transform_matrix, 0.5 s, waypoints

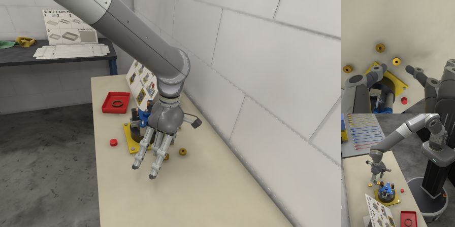R 621 -64 65, -2 -1 -100, -93 -36 2, 48, tips 0 -41 176, 30 122 159, 0 30 178, -30 120 161. Camera 337 -386 523, 54 59 -60, 77 -64 7
matrix: 0.362 -0.932 -0.018 0.621 -0.932 -0.362 -0.007 -0.064 0.000 0.019 -1.000 0.065; gripper: 0.048; thumb: 0.000 -0.041 0.176; index: 0.030 0.122 0.159; middle: 0.000 0.030 0.178; ring: -0.030 0.120 0.161

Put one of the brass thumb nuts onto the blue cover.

matrix: 0.363 -0.932 -0.014 0.621 -0.932 -0.363 -0.007 -0.064 0.001 0.016 -1.000 0.063; gripper: 0.035; thumb: 0.000 -0.032 0.176; index: 0.030 0.124 0.158; middle: 0.000 0.024 0.177; ring: -0.030 0.124 0.159
